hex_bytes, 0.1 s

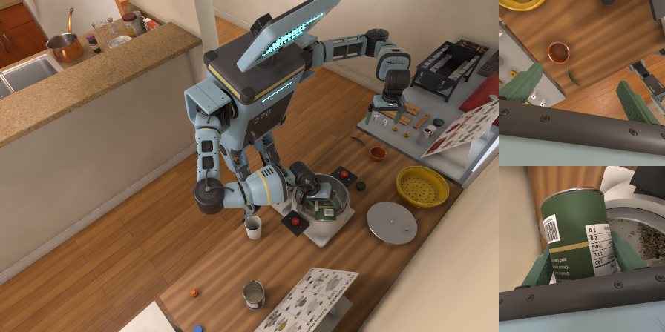R 221 977 561, 50 86 -8, -81 49 32, 74. L 498 898 914, 0 100 -1, -100 0 4, 107. Base. Camera 1209, -5 79 62, 100 7 0

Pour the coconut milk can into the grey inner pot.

88B8757627ED6F08D464E80080080080080080007F800800800
